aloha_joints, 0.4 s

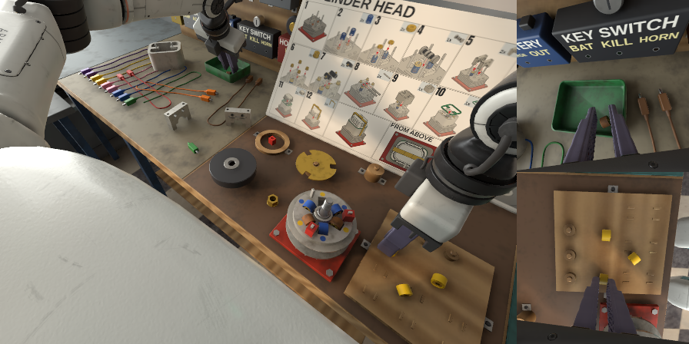R joints 128 9 -125 106 -56 58 -6, 385 -29 883, 0 0 -100, -99 15 0, 13. L joints 104 54 -118 58 87 -53 14, 658 569 885, 46 26 -85, 16 -96 -21, 21. Torso joints 288. Base. Camera 130 47 1252, 50 39 -77, 61 -79 0
[1.812, 0.948, -2.067, 1.007, 1.520, -0.926, 0.245, 0.16, 2.229, 0.160, -2.187, 1.857, -0.984, 1.012, -0.110, 0.10, 0.288, 0.000, 0.000, 0.000]

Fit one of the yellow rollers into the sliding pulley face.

[1.818, 0.949, -2.065, 1.008, 1.519, -0.933, 0.243, 0.16, 2.234, 0.163, -2.182, 1.857, -0.980, 1.019, -0.112, 0.08, 0.288, 0.000, 0.000, 0.000]
